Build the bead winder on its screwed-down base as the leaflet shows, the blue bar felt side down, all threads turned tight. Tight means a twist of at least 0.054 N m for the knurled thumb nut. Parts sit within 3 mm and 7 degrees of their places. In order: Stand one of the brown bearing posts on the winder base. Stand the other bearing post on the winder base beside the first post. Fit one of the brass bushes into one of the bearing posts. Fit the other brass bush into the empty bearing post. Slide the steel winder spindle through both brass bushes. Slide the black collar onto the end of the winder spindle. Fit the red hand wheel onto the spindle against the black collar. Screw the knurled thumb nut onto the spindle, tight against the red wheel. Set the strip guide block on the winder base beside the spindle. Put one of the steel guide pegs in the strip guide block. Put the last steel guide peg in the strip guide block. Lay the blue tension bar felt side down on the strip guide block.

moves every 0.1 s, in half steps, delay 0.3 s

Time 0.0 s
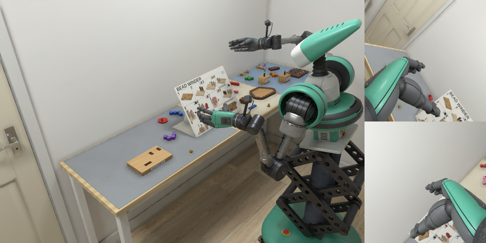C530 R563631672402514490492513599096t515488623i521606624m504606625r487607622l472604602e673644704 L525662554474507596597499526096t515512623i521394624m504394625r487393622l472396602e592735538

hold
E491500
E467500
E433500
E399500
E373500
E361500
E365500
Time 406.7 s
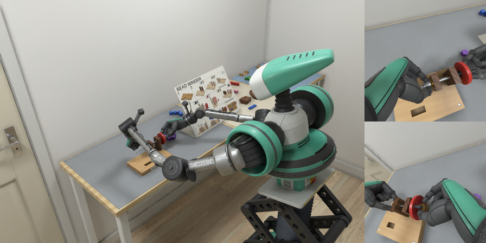C530 R465726604438548438431506573010t515529624i516564624m507544572r491540564l479539557e595712603 L443725583557581514565466431003t515467624i516442626m507455563r490457555l478458551e484697496

Ri499500500
R500498500497500497500t500506499i501496499m500500499 Lt502479492
R497498503470500472500t500511498i501492498m500500497r500500497l500500498e491498495
R493496505440498443500t501513497i502489497l501500497
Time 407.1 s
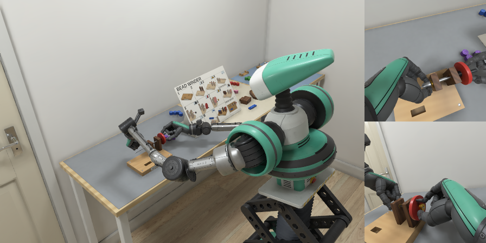C530 R465727604420542456440451563010t515529624i515564625m506543574r490540566l479539559e602717602 L443725583557581514565466432003t515467624i516442626m507455563r490457555l478458551e484697496

R492498508421498425500t501510497m500500497
R493502505416498419500m500500498r500500498
R496502502437500436500t500504499i500497499m500500499r500500499
R499500498468500466500t499500500i500501500m500500501r500500501l499500501
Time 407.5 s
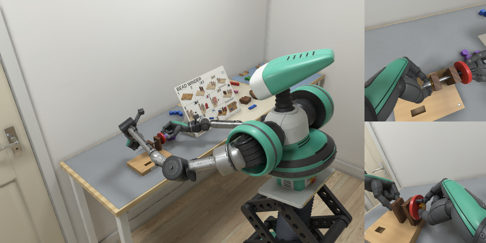C530 R465726604428546447433476570005t515533624i516561625m506543572r490540564l479539558e600716602 L443725583557581514565466432003t516466624i516442626m507455563r490457555l478458551e484696496

Rt500499500i500502500
R502500499503498503500t501498500i500502500l500500501
R502500499529500527500t501498500i500503500
R504498498561502559500t500498500
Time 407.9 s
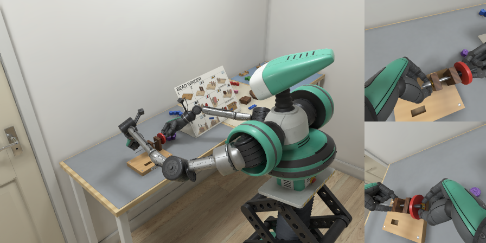C530 R465726604448544427436536568005t514532624i516561625m506543570r490540563l479539557e589706603 L443725583557581514565466432003t515466624i516442626m507455563r490457555l478458551e484696496

R508498494579502577500
R509498492583500579500
R508500492567500562500i499498500m500500503r500500502l500500502
R505502496538502536500
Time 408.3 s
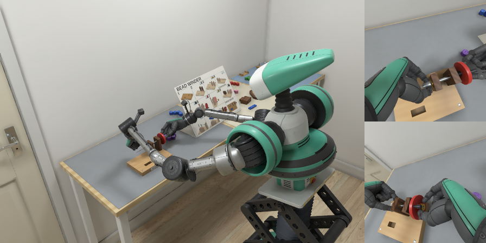C530 R465726604439547436432510572010t515529624i516564625m506543571r490540564l479539558e594711603 L443725583557581514565466431003t515466624i516442626m507455563r490457555l478458551e484696496

Rr500500502
R502500499499500503500t501500500i500501500
R499498503479500483500t501505499i500497499m500500499r500500499l501500500e496498500
R495498504451498454500t501509498i501493498m500500497r500500497l501500497
